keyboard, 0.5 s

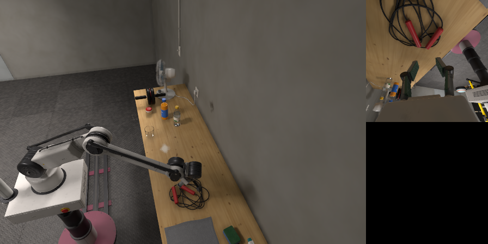R 13 1179 747, -25 92 30, -63 8 -77, 48. Base. Camera 2241, 1 67 74, 100 -1 0

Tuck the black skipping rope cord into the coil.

> d36 r63 w12 k6 q25 l7
